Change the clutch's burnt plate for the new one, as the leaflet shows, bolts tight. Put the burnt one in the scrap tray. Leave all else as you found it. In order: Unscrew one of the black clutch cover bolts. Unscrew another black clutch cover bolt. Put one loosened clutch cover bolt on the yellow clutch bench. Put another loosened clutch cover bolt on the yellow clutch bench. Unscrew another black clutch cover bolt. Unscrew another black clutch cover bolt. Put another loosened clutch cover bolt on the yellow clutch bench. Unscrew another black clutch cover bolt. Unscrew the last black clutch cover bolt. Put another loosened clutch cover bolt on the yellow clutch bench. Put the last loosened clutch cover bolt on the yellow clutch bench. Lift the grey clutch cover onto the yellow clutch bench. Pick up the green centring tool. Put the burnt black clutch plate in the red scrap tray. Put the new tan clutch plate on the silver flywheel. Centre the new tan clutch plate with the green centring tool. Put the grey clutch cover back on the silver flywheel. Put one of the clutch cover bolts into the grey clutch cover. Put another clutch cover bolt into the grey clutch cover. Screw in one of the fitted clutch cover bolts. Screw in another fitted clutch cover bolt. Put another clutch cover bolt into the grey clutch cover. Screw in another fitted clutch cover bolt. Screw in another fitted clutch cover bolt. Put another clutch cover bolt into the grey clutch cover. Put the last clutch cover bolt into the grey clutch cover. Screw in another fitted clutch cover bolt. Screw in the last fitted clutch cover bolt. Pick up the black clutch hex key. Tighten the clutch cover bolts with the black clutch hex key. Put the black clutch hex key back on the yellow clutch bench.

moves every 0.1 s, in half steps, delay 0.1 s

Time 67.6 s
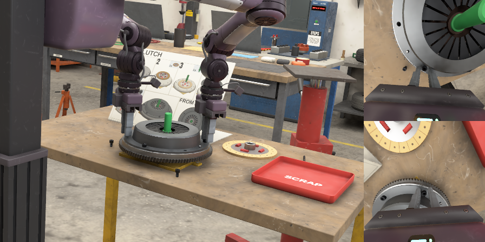C514 R529609630500600500524500403020e549504568 L468609631500600500525500403020e417502669

R497500492500612500500 L499498506500612500500
R498500494500608500500 L499498506502608499500
R497498495500598500480e498518494 L498498504499598498480e521464492
R495498496500576500500 L498498501500574500500
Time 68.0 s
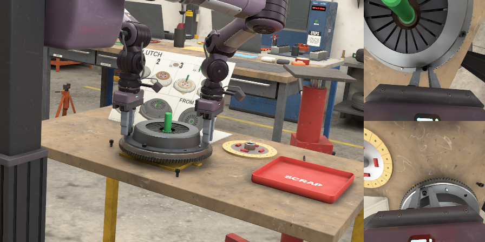C514 R529609629500600500454500411020e550508566 L468609632500600500454500411020e420496668

R496498498500546500500 L498498501500546500500
R499498498500506500500 L497498500500508500500
R498498501500470500500 L496500498500470500500
R500498503500436500500e499484513 L495500496499436498500
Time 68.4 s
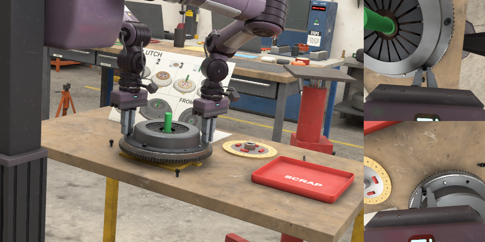C514 R529609629500600500439500421011e550509565 L468609632500600500439500421010e422493667

R498498504500410500500 L495500493499410498500
R498498504499394498500 L495500493500394500500
R496498505502388499500 L497500492500388500500
R495498503500392500500e495480521 L498500494500392500500
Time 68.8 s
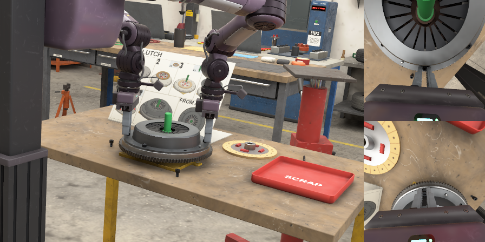C514 R529609630500600500501500400011e549506567 L468609631500600500500500400010e419498669

R495498503500402500510 L498500494498400501510
R496498501500426500500 L499500496498424501500
R494498499500452500500 L499500496500452500500
R496498498500476500500 L499500498500478500500
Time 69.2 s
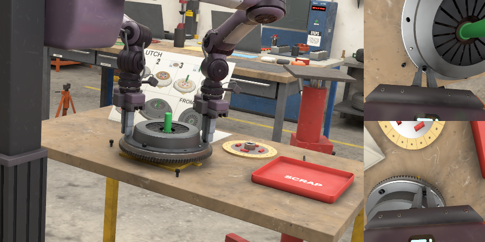C514 R529609631500600500561500421013e549502570 L468609631500600500562500421011e416506669

L497500500500494500500
hold
hold
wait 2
R499498498502516499500 L497498500500516500500e506486501
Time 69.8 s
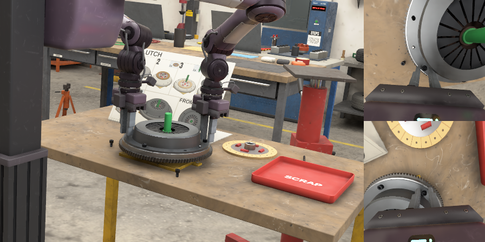C514 R529609631500600500566500425021e549501570 L469609631500600500567500425020e415507669

R498498497500538500500 L497498500500538500500
R499498496500566500500e499512498 L497498500500566500500
R501498494500590500500 L497500502499590498500
R498498494500604500500 L496500505499604498500
